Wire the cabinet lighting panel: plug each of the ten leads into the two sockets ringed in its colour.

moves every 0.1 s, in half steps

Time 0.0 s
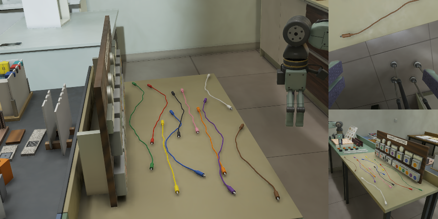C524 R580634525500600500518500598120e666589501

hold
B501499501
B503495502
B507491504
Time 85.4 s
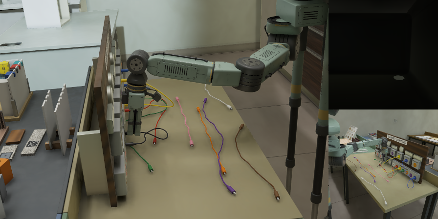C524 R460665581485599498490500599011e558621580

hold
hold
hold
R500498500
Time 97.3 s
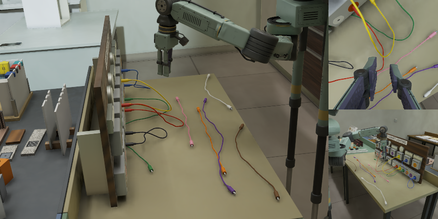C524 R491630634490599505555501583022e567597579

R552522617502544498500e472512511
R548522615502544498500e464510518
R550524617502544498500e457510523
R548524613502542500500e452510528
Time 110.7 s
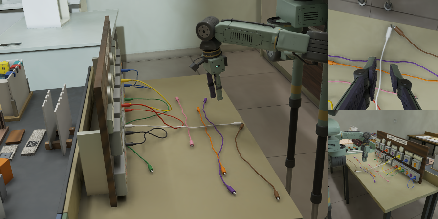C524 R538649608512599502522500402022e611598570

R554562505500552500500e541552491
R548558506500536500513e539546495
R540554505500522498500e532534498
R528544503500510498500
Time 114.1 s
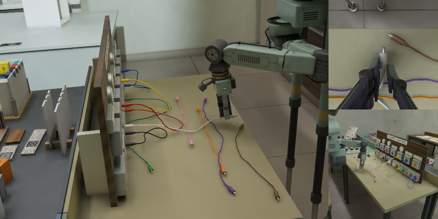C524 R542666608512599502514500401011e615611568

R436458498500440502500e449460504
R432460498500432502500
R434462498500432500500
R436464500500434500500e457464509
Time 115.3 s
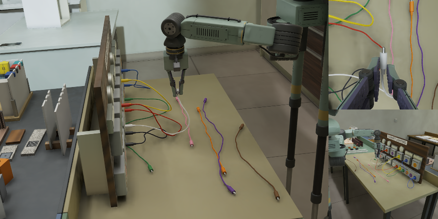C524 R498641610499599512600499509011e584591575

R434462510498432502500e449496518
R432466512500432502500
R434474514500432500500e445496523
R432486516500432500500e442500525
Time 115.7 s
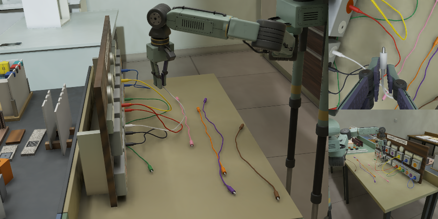C524 R485634612494599510586500552011e572589580

R430500515500432500500e446498528
R438522512498432502500e451516520
R448544512498432502500
R463562507500432502500
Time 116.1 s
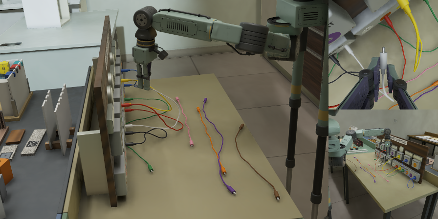C524 R471636615490599505548500588011e560592585

R473568505500434500500
R479572503500440500500e485514504
R484576502500446502500
R486570500500464502500
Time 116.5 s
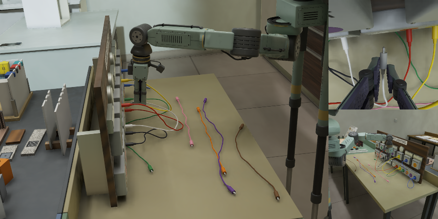C524 R464654616489599499497500600011e556596586

R486560500500482500500
R488548501500492500500
R490530499e492510503
R494514499
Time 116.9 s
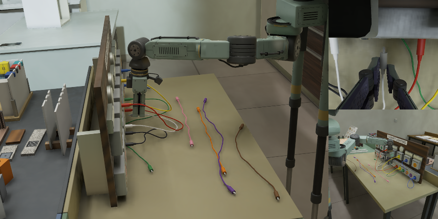C524 R462665616489599498488500599011e554601586

R498502500
hold
hold
hold
R494500499502498500500
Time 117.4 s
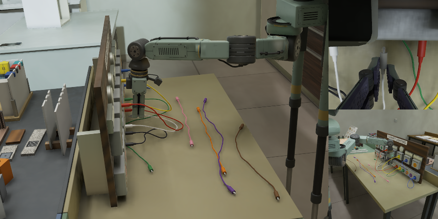C524 R461665616489599498488500599011e553601586

R488500499
R488500499
R490500499
R492500499
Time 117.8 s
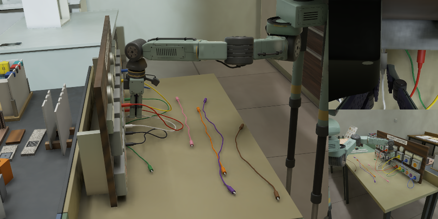C524 R459665616489599499488499599011e552602587

R494500499
R492500499
R490500499500500502500
R488498499499500506500
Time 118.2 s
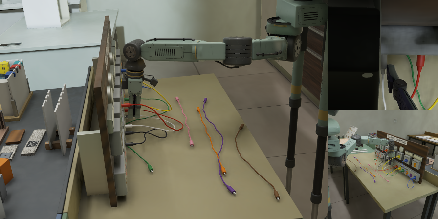C524 R457665616488599499488499599011e551602588

R488498499499500508500
R486496498499498510500
R488496499499498510500
R490496499499500506500
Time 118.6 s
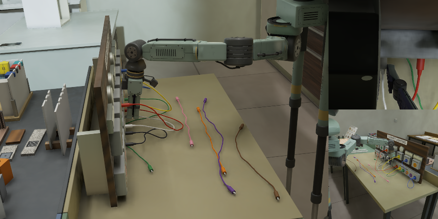C524 R456665615485599499487500599011e551603588

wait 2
R488496499
hold
R492498499
R496498500500500502500
R500498500
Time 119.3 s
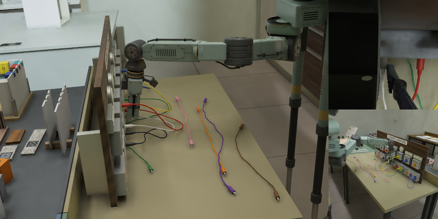C524 R456665615485599499487500599011e551603588

R502500500
hold
hold
R502498500500500498511
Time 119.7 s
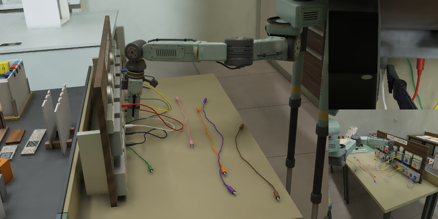C524 R456665615484599498487500599011e552603587

hold
hold
hold
hold
hold
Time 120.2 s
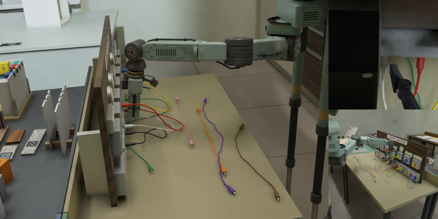C524 R457665615485599499487500599022e551603588

R502492498
R506476497e508482499
R511454491500498500500e516470498
R518432482500494500500e523464495
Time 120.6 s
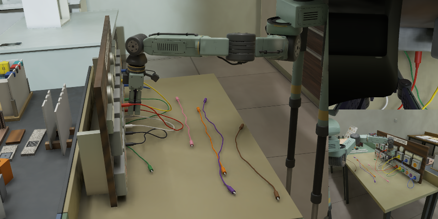C524 R459658614485599498486500599022e553599587

R528416467500484500500e533456492
R538404454500472500500e538462489
R544404441500464498500e540476485
R547410427502458498500e544470485
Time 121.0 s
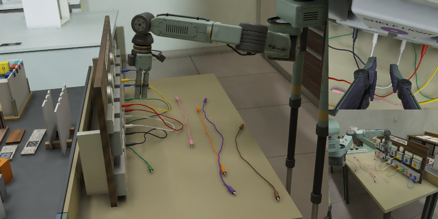C524 R467637603486599495464499593022e561592585

R552424420502456498500e550462488
R557434414500456498500e546476486
R562446407500456498500e547496480
R565460401500454498500e551496480
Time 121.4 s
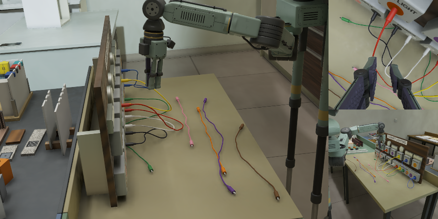C524 R480624583489599492435499576022e573587581

R565472399500456498500e552490484
R565480399500456498500e552490486
R567490397500456498500e550494488
R567500395500456498500e548500488
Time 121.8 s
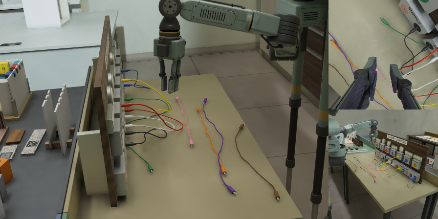C524 R495620561493599489413499550022e584585578

R567510397500456498500e544506487
R569520396500456498500e542506489
R569530400500456498500
R566540403500456500500
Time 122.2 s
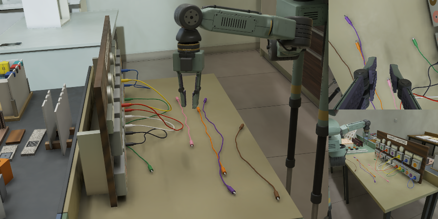C524 R510625539497599489402500518022e593587575

R561552411500456500500
R561564413500454498500e526524489
R556574420500456500500
R553584428498456500500
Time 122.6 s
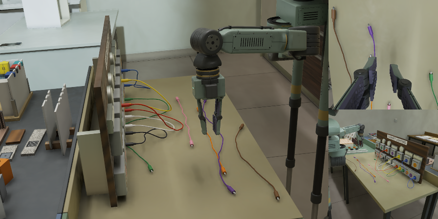C524 R524640520501599489401500484022e599593572

R548590437498462500500
R539588448500472500500
R529578461500482500513e509536491
R521566474500490500500e511524495
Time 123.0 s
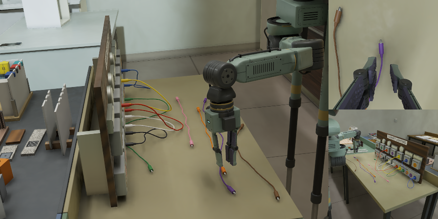C524 R531658510504599490406500465025e602603569

R514550486498496500500
R507538491
R500524496
hold
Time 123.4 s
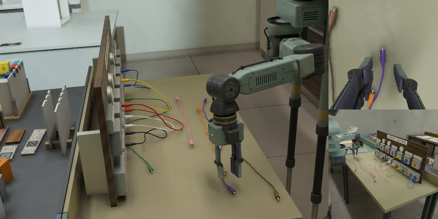C524 R533666508504599489407500464035e603607568

hold
hold
hold
R502516500500498500482
R502532500500496500500
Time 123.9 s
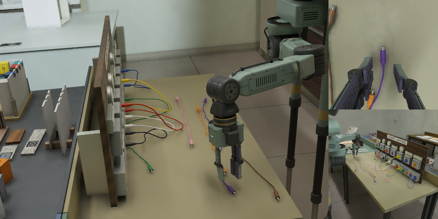C524 R533668508504599489407500463033e603608568

R500540498502494500500
R500538498
R500528500500498500500
R500520502
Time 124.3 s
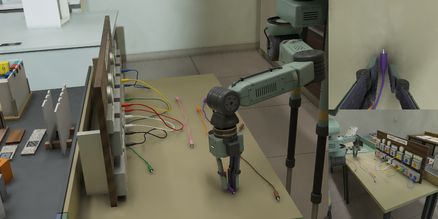C524 R533675508504599490408500461017e603612567

hold
hold
R500502500500500500483
hold
hold
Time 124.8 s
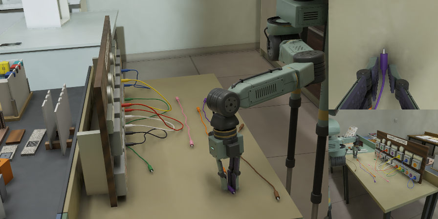C524 R533676508504599490408500461013e603613567

hold
hold
hold
hold
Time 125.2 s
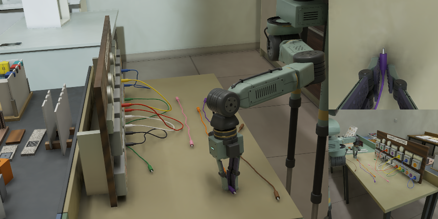C524 R533676508504599490408500461011e603613567

hold
hold
hold
R498484502
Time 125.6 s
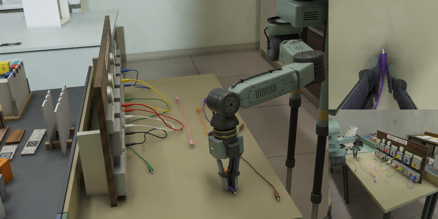C524 R533676508504599490408500461011e603613567

R493464507e500476504
R481444520500506500500e495466505
R469434536500516500500e493464505
R457432553500532500500e495462507
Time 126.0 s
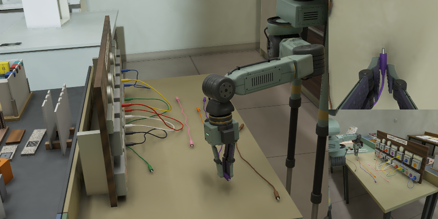C524 R529665512504599489406500466011e603607568

R447430568500546500500
R442432577500552500500
R442440581502552498500
R441444585502554498500e477472509
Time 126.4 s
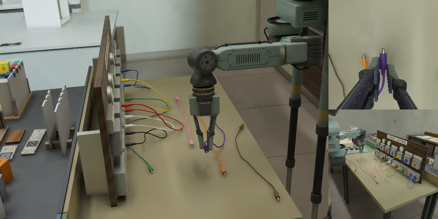C524 R517650529500599489400500503011e600600570

R441446587502556500500e478468511
R441448589502554500500
R441452589502554500500
R443456590500554500500
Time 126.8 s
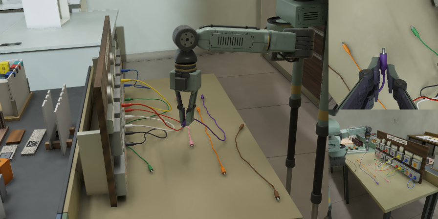C524 R504639548496599490410500543011e594594572

R440456593500556500500e458484513
R440460595500554500500e454480516
R440464597502554500500e449486518
R442472594502554500500e447490520
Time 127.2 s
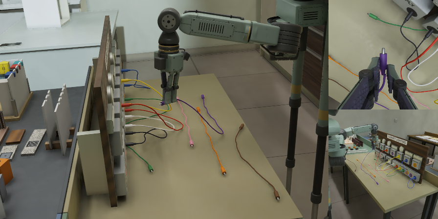C524 R491630569492599493436500577011e583591575

R440478595502554500500
R440488597500552500500
R438498595500550502500e437506524
R441512585500544502500e440508525
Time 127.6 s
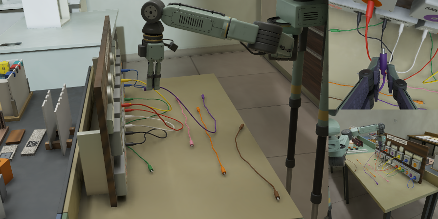C524 R477627591490599497471500596011e569591581

R444524576500534500500e442514525
R451530556500520500500e451516522
R457530535502508500500e461514519
R468524518502504502500
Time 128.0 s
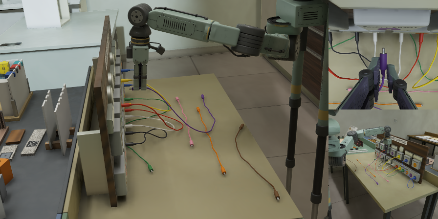C524 R466633604490600499489500599011e558594586

R475516507
R488506501
R496502500
hold
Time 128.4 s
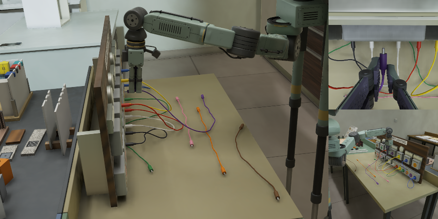C524 R462635604489599499490500599011e555595587

hold
R494500499
R488500499500498498500
R488500501
